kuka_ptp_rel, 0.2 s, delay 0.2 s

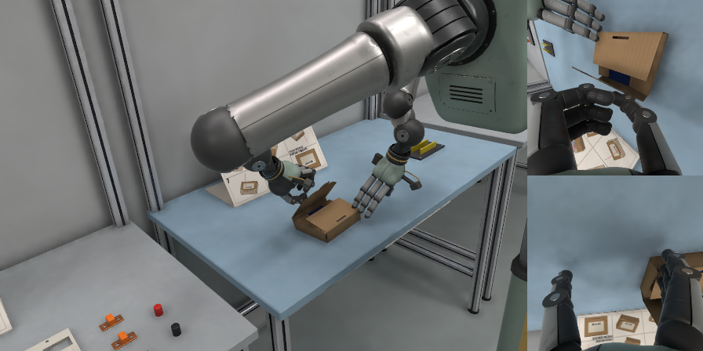R joints 79 15 -128 119 -53 -49 91, 364 -50 37, 34 11 -94, -11 99 8, 126, tips 0 -75 145, 23 74 147, 0 74 147, -23 74 146. L joints 48 63 -75 108 -45 8 39, 448 163 110, 6 -66 -74, -6 74 -67, 0, tips 0 0 145, 23 -11 108, 0 -12 109, -23 -11 109. Torso joints 859. Base. Camera -286 848 649, 72 -55 -42, -64 -77 -9

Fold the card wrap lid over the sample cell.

R: PTP_REL {A1 0.05, A2 0.02, A3 0.03, A4 0.01, A5 -0.03, A6 0.07, A7 0.00}
L: PTP_REL {A1 0.41, A2 0.27, A3 -3.58, A4 1.83, A5 1.55, A6 -3.91, A7 0.45}
L: GRIP(0.5)
